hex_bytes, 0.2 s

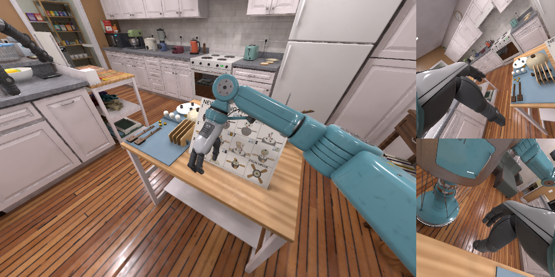R -1 334 289, 5 100 5, -68 6 -73, 49, tips 15 14 124, 21 79 125, 4 79 125. L -393 78 331, -1 94 34, 5 34 -94, 96, tips 15 12 123, 21 -106 124, 4 -106 125. Base. Head 0 39. Camera 544, 0 63 78, 100 0 0

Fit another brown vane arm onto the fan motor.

8008008008008008007BB8008008008008008008008008008008008008008008000008008008008008008008008008008158447E4800800
